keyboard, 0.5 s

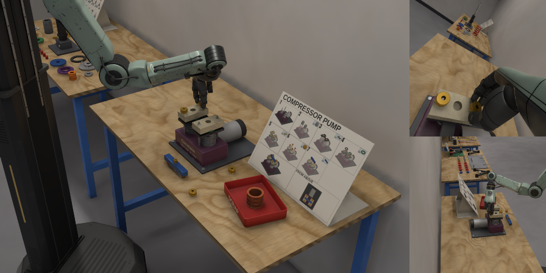R -17 911 1680, 1 100 1, -26 0 97, 23, tips 19 35 149, 31 76 150, 8 77 150, -13 48 79. Base. Camera 1103, 0 54 84, 100 1 0

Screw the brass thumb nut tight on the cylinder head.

> d1 e25 x18 thumb 1 14 -4 index -1 -6 -2 middle 0 -7 -3 ring 0 0 -3
